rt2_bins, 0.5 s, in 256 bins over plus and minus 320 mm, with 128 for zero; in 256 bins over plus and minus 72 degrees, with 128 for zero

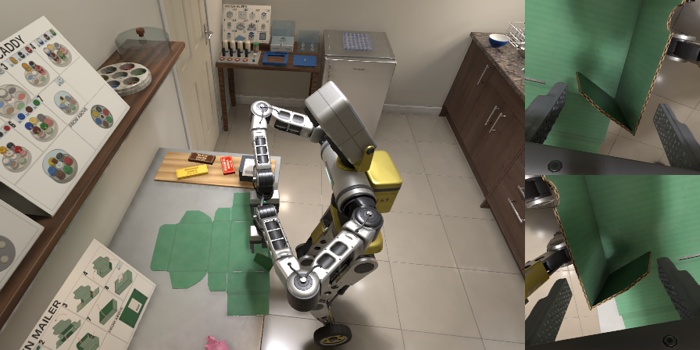R 337 -29 99, 0 0 -100, 100 -6 0, 84. L 348 135 98, 0 -1 -100, -100 6 -1, 84. Base. Camera 416 799 1156, -6 -70 -71, -100 9 0

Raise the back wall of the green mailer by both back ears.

0 162 107 136 128 129 128 52 164 145 136 128 129 128 50 128 128 128
